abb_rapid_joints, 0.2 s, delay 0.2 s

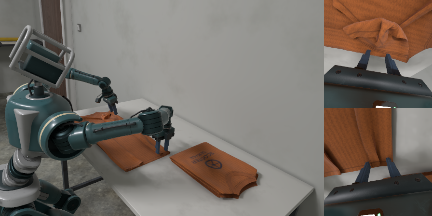R joints 110 39 -120 86 -72 76 -50, 517 -239 830, -3 -1 -100, 100 0 -3, 46. L joints 114 50 -117 103 89 -68 51, 523 251 864, 30 0 -95, 2 100 1, 43. Torso joints 258. Base. Camera -230 -1034 1491, 63 69 -37, 76 -65 8
T_ROB_R: MoveAbsJ [110.2,39.1,-120.2,85.9,-71.8,76.3,-49.9], vmax, fine, tool0;
T_ROB_R: g_MoveTo 46.2;
T_ROB_L: MoveAbsJ [114.3,50.4,-116.8,102.9,89.4,-68.1,50.6], vmax, fine, tool0;
T_ROB_L: g_MoveTo 43.0;
Set_torso [258.4];
Set_base [0.0,0.0,0.0];

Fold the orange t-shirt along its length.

T_ROB_R: MoveAbsJ [109.8,38.8,-120.1,85.1,-71.0,77.2,-50.5], vmax, fine, tool0;
T_ROB_L: MoveAbsJ [110.2,45.1,-115.8,92.5,98.0,-72.9,43.5], vmax, fine, tool0;
Set_base [0.1,0.0,0.0];
